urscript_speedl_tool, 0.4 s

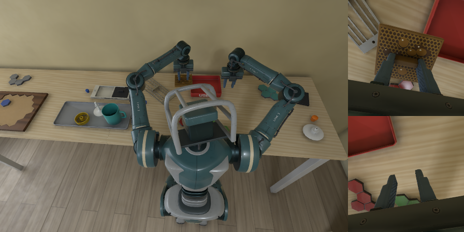R 275 792 768, 0 100 3, 100 0 -8, 34. L 18 791 844, 0 100 3, 100 0 -1, 39. Base. Camera 954, -4 81 58, 100 5 0

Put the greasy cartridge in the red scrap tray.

speedl(in_tool([0.000, 0.000, 0.000, 0.00, 0.00, 0.00]), a=5) # right
rq_move(176) # right
speedl(in_tool([0.000, 0.000, 0.000, 0.00, 0.00, 0.00]), a=5) # left
rq_move(188) # left
set_base([-0.005, -0.100, -0.053])
